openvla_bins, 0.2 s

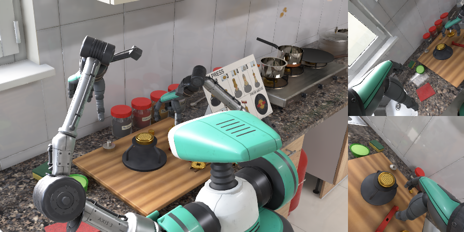R -21 15 1628, -4 89 45, -87 -25 43, 75, tips 15 3 125, 24 93 126, 7 93 125, -10 40 65, -21 39 59. L -213 -23 1152, -3 88 48, 48 43 -77, 96, tips 15 12 123, 21 -106 124, 4 -106 125, -13 -107 122, -28 -104 102. Base. Camera 972, 4 -88 -47

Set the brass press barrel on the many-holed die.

165 121 143 129 139 133 184 128 132 129 128 126 128 128 128 128 127 129 126 128 128 126 128 128 128 128 128 128 255 128 128 128 128 128 128 128 128 128 128 128 128 128 128 128 128 128 128
